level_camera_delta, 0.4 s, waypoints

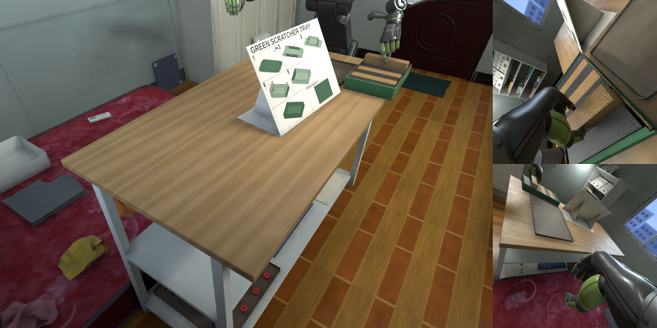R -64 457 1871, 6 99 -15, 27 -16 -95, 36, tips 15 21 124, 21 72 125, 4 72 125, -12 73 122, -27 74 109. L 614 526 1388, 22 96 -19, 55 4 83, 20, tips 15 -23 124, 15 -71 125, 6 -45 63, -10 -43 56, -22 -42 50. Base. Camera 1384, 0 63 78, 100 0 0

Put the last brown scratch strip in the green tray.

R500500500500500500501t500499500i500500500m500500500r500501500l500500500 L500516500500500500485t501486497i502514497m500500500r500500500l500500500 B500500500
